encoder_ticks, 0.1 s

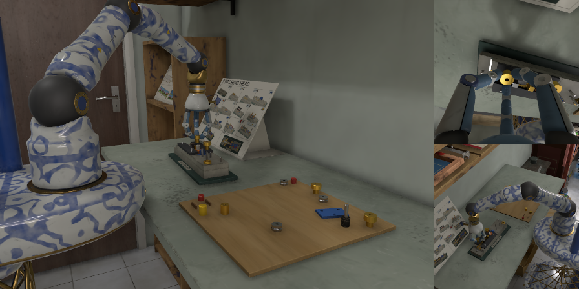R joints -51 47 -24 76 21 62 132, 503 334 89, -3 0 -100, -32 -95 1, 20, tips 0 -17 146, 16 9 146, -16 9 146. Torso joints 586. Base. Camera 39 -784 351, 42 87 -24, 90 -44 -1
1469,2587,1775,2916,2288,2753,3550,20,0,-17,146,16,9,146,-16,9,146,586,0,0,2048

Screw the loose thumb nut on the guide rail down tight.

1473,2584,1782,2917,2281,2752,3521,7,0,-18,146,17,9,146,-17,9,146,586,0,0,2048
